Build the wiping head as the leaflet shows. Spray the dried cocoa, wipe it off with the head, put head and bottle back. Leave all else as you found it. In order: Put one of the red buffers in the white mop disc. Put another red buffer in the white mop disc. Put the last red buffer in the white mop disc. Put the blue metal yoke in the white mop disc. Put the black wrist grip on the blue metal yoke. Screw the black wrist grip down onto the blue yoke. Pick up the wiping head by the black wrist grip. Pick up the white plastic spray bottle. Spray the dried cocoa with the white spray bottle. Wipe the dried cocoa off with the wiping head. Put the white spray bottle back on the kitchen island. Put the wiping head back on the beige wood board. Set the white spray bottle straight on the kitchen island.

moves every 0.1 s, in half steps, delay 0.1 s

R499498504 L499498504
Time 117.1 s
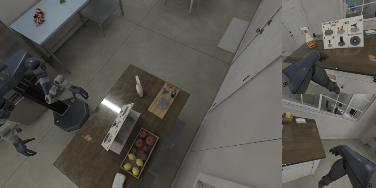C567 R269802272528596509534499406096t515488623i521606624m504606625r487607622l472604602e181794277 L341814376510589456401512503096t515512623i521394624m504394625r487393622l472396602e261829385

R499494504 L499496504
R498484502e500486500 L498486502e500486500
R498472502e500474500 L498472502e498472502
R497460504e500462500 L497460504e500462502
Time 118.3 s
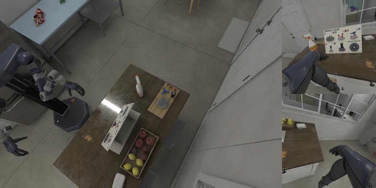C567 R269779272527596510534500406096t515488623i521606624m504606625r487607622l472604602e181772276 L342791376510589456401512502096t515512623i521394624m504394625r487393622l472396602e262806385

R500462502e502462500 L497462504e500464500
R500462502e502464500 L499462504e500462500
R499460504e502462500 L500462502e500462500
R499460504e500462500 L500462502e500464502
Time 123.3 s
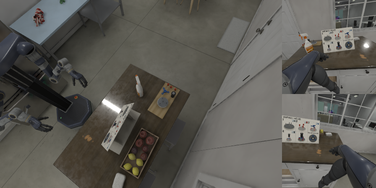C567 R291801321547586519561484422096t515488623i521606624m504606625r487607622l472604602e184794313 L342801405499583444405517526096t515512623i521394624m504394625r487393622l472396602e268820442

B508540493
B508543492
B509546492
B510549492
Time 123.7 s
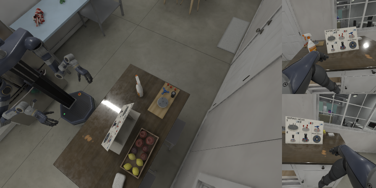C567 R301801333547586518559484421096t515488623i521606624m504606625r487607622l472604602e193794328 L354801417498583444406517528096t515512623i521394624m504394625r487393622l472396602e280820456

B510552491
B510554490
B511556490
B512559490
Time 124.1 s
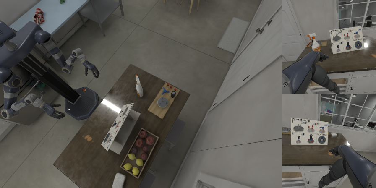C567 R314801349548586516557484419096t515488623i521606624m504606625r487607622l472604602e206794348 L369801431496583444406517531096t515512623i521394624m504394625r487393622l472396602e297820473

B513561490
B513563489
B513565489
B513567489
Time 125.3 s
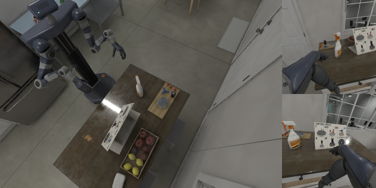C567 R368801407549586511547484413096t515488623i521606624m504606625r487607622l472604602e262794418 L432801483490583445410517541096t515512623i521394624m504394625r487393622l472396602e365820532

B514573488
B514572488
B515571487
B515571487
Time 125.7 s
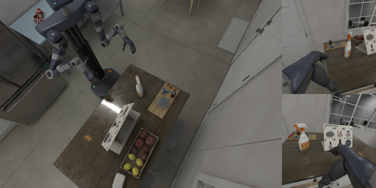C567 R389801427549586509544484412096t515488623i521606624m504606625r487607622l472604602e283794441 L456801500488583445412517544096t515512623i521394624m504394625r487393622l472396602e391820551

B514570488
B514569488
B514568488
B513566489
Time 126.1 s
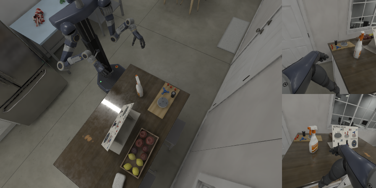C567 R410801444550587507541484410096t515488623i521606624m504606625r487607622l472604602e304794463 L479801514486583446414517548096t515512623i521394624m504394625r487393622l472396602e416820569

B513564489
B513563489
B512561489
B511559490
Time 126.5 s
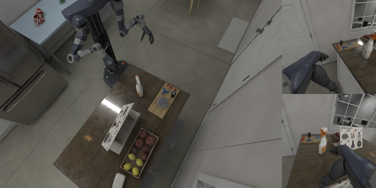C567 R429801460550586505537484409096t515488623i521606624m504606625r487607622l472604602e324794482 L501801528484583447415517551096t515512623i521394624m504394625r487393622l472396602e440820584

B511556491
B511554491
B510551491
B509548491
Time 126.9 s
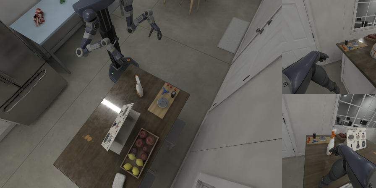C567 R447801473550587504535484408096t515488623i521606624m504606625r487607622l472604602e342794497 L521801539483583447417517553096t515512623i521394624m504394625r487393622l472396602e461820596

B509545492
B509543493
B508540493
B507536494
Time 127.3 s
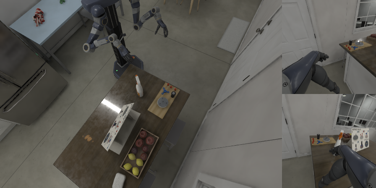C567 R461801483550587503533484407096t515488623i521606624m504606625r487607622l472604602e356794510 L537801547481583447418517555096t515512623i521394624m504394625r487393622l472396602e477820605

B506532494
B506529495
B505526496
B504522496
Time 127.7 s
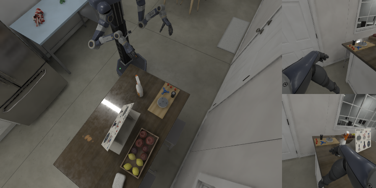C567 R471801490550587502531484406096t515488623i521606624m504606625r487607622l472604602e366794518 L548801552481583448419517557096t515512623i521394624m504394625r487393622l472396602e489820612

B504518497
B503515498
B502511498
B501507498
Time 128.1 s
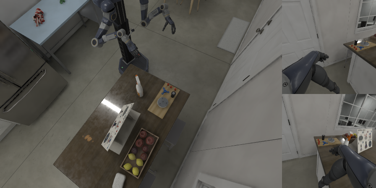C567 R477801493550587501530484406096t515488623i521606624m504606625r487607622l472604602e371794522 L554801555480583448420517557096t515512623i521394624m504394625r487393622l472396602e495820615

hold
B502502499
B507505496
B514509492
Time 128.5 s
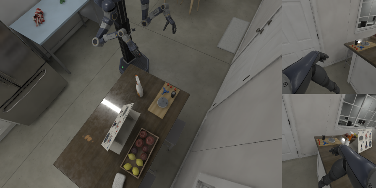C567 R478801494550586501530484406096t515488623i521606624m504606625r487607622l472604602e373794522 L555800555480583448420517558096t515512623i521394624m504394625r487393622l472396602e497820614

B520513488
B526517485
B532521481
B537524478
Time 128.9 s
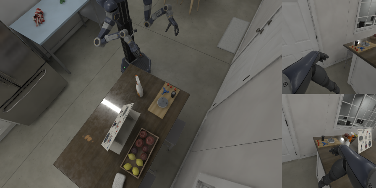C567 R484801489550586499526484405096t515488623i521606624m504606625r487607622l472604602e382794521 L564801547478583449422517561096t515512623i521394624m504394625r487393622l472396602e510820608

B541527475
B546530472
B550532470
B553534469
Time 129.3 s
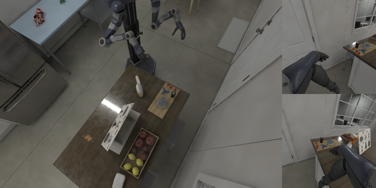C567 R496801479550586495518484403096t515488623i521606624m504606625r487607622l472604602e397794520 L580800531474583451428517567096t515512623i521394624m504394625r487393622l472396602e532820595

B555535467
B558536466
B559537465
B559538465
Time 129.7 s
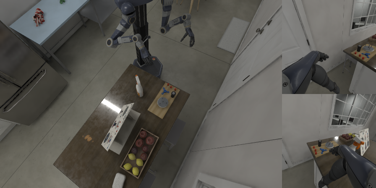C567 R511801465549586490508484402096t515488623i521606624m504606625r487607622l472604602e416794516 L600801508469583454435517574096t515512623i521394624m504394625r487393622l472396602e558820576

B558537465
B557536466
B555536467
B553534469
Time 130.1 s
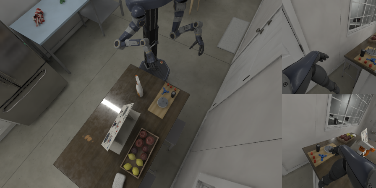C567 R524801449548587485497484401096t515488623i521606624m504606625r487607622l472604602e435794510 L617801482464583457443517581096t515512623i521394624m504394625r487393622l472396602e583820555

B550532470
B546530472
B542527475
B537524478
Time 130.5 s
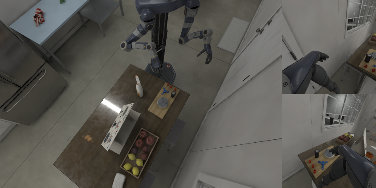C567 R533801434546587480488484402096t515488623i521606624m504606625r487607622l472604602e450794504 L629801459460583461451517586096t515512623i521394624m504394625r487393622l472396602e601820535

B532521481
B526517485
B520513488
B514509491
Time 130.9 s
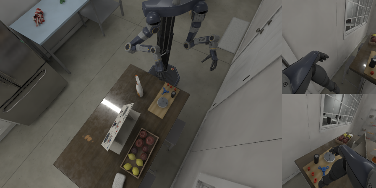C567 R539801425545587478483484403096t515488623i521606624m504606625r487607622l472604602e458794499 L636801444458583463456517588096t515512623i521394624m504394625r487393622l472396602e611820524

B507505495
hold
hold
hold
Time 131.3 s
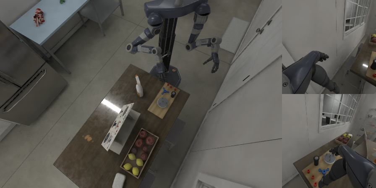C567 R539801423545587477482484403096t515488623i521606624m504606625r487607622l472604602e459794499 L636801441458583464457517589096t515512623i521394624m504394625r487393622l472396602e612820522

hold
hold
hold
hold
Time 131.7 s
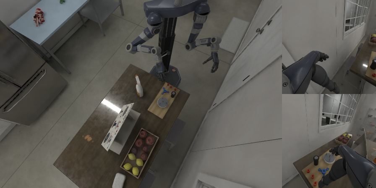C567 R539801423545587477482484403096t515488623i521606624m504606625r487607622l472604602e459794498 L636801441458583464457517589096t515512623i521394624m504394625r487393622l472396602e612820522

hold
hold
hold
Rm500499500
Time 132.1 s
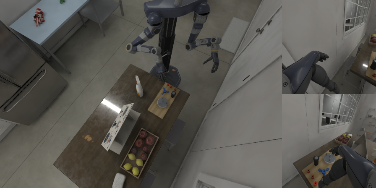C567 R539801423545586477482484403096t515488623i521606624m504606625r487607622l472604602e459794499 L636801441458583464457517589096t515512623i521394624m504394625r487393622l472396602e612820522

Ri498500500m500488501r500494501l500499500
Ri496500500m500457488r500467498l502482507
Ri495500500m501442464r502438474l505451500
Rm502456455r502445453l507438474
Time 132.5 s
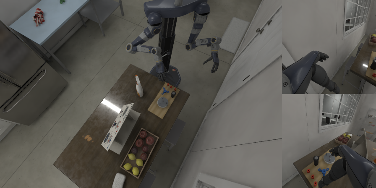C567 R539801423545587477482484403088t515488623i518605624m504575620r487584622l473593607e459794498 L636801441458583464457517589096t515512623i521394624m504394625r487393622l472396602e612820522

Ri498500500m502481466r503470452l505457455
Rl503484459
Rm501498493l500499480
Rm500499495
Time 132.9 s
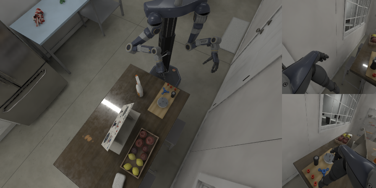C567 R539801423545586477482484403072t515488623i516605624m506544579r490540571l478538564e459794498 L636801441458583464457517589096t515512623i521394624m504394625r487393622l472396602e612820522

R504506503502498502500t500507501i500493501r500501496l500501498 L489502492506502501500
R510520503503492505500t500512501i500489501 L467510473518504500500
R516536504507484509500t500512501i500488501 L444522454530506500500
R520550505509478511500t500513500i500487500 L426530437538508499500
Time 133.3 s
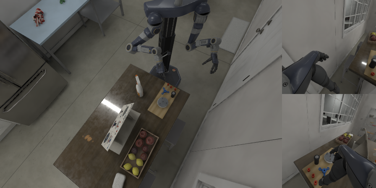C567 R540804424543588481486485402058t515497624i516596625m506543574r490541567l478539560e459794497 L631803437457586473459508591096t515512623i521394624m504394625r487393622l472396602e610817514

R524558505510476514500t500512500i500486500l501500500 L419534426542508500500
R525562506512476516500t500513500i500487500e498484467 L422536423542510502500
R527562508512474514500t500513500i500487500e499482464 L428540421538510503500
R525560507510476514500t500511500i500489500e503486466 L434544420534508505500
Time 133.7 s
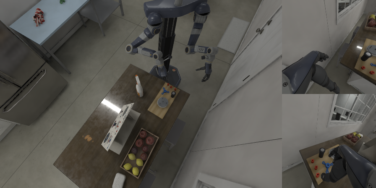C567 R545818425535593496506494400035t515512624i516580625m506543574r490541566l479539560e459791491 L614811421455589505466477591096t515512623i521394624m504394625r487393622l472396602e606808496

R521556507509480511500t500509500i500495500 L441544417524506505500
R513552506505488507500t500498500 L447542414509504509500
R505548505t500506499i500490499m500500499r500500499l500500499 L449538416494500513500
R503542505t500501500i500498500m500501500r500499500l500499500 L450528421480496513500
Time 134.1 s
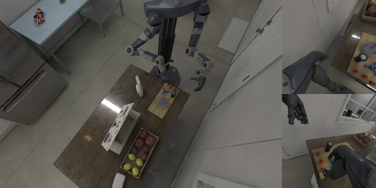C567 R549831426529596506519500402024t515519624i516572625m506543574r490541566l479539560e461791489 L600821402450584520472462588096t515512623i521394624m504394625r487393622l472396602e604798485

R501536504t500509499i500493499r500500499l500500499 L453516431470494514500
R500530502t500501500i500503500m500500501r501500500l501500500 L457508444468494514500
R500526502 L466504457470492512500
R502520502l500500501 L472500468474494511500
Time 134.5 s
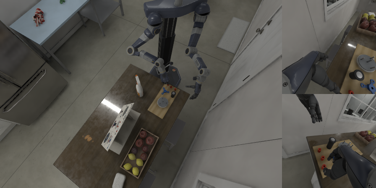C567 R548839426529596505518500402016t515525624i516568625m506544574r490540566l479539559e462794492 L590824387442582503472477593096t515512623i521394624m504394625r487393622l472396602e602797486

R502512502 L483498479481496507500
R502504502r499500500 L495500493490496503500
R502500502i499500500
hold
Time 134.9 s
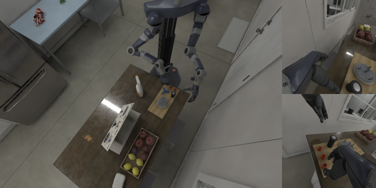C567 R549841426529596505518500402018t515524624i516570625m506543575r490540566l479539560e462795493 L586825382440579493470486594096t515512623i521394624m504394625r487393622l472396602e601799487

hold
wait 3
R504498503 L504498503
hold
hold
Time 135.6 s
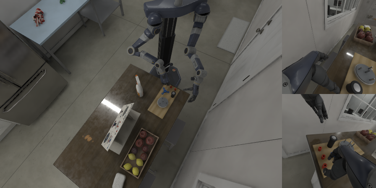C567 R549841426529596505518500402018t515524624i515570625m506543575r490540566l478539560e463795492 L586824382439579492470486594096t515512623i521394624m504394625r487393622l472396602e601799487

hold
R504520503500498500500e503500496
R506540503e508508499
R506542503e512512504 L502498502
R502534502e510510503
